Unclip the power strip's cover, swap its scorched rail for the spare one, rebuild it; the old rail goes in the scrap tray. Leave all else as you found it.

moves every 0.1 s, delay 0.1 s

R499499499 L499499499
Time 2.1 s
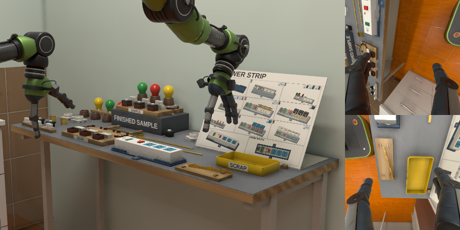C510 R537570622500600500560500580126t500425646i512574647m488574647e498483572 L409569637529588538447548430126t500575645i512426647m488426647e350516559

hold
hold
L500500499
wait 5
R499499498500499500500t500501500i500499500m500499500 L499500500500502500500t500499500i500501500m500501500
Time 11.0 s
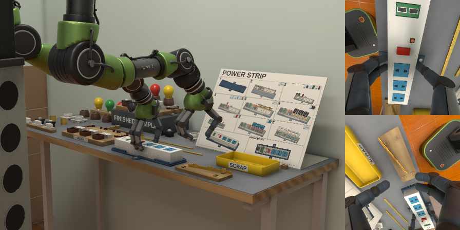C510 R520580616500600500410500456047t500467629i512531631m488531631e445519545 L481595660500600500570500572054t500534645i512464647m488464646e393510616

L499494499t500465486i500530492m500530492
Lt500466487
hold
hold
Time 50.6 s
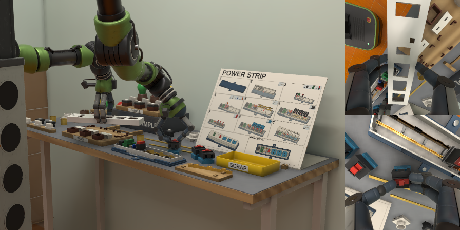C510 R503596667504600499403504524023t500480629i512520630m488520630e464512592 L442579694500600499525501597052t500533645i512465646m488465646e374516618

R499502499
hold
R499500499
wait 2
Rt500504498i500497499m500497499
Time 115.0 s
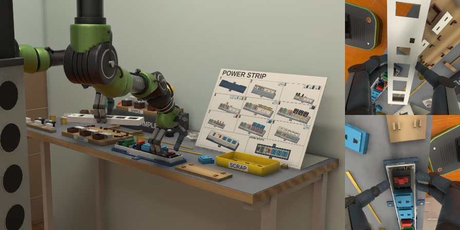C510 R499598641501600503430503429048t500467629i512532631m488532631e453519550 L442579694500600499525501597051t500533645i512465646m488465646e374516619

R505489499500502500500
R515493499500507501500
R528497500499514501500
R540500500499521501500
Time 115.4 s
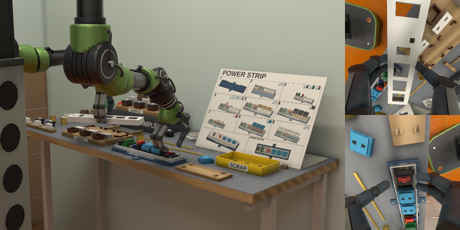C510 R502595641501600503426502433048t500467629i512532631m488532631e453519550 L442579694500600499525501597051t500533645i512465646m488465646e374516619

R549502500499525500500
R552504500499527500500
R548507499499525500500
R540510499499520500500
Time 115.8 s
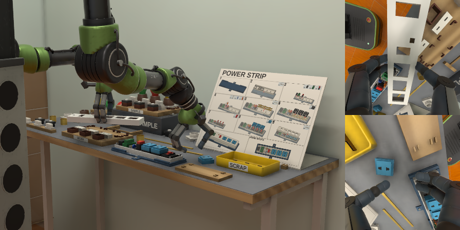C510 R519596641500600501409501458048t500467629i512532631m488532631e458520560 L442579694500600499525501597051t500533645i512465646m488465646e374516619

R528510498499514500500
R514506499
hold
hold
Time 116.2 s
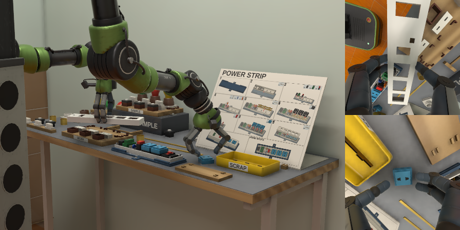C510 R528600641499600500404499473048t500467629i512532631m488532631e464518568 L442579694500600499525501597051t500533645i512465646m488465646e374516618

hold
hold
R499505499
R499510499
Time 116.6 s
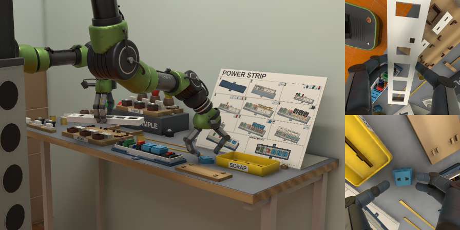C510 R528600641500600500404500473048t500467629i512532631m488532631e464518568 L442579694500600499525501597051t500533645i512465646m488465646e374516618

R499513499
R499512499
R499508499
R499505500
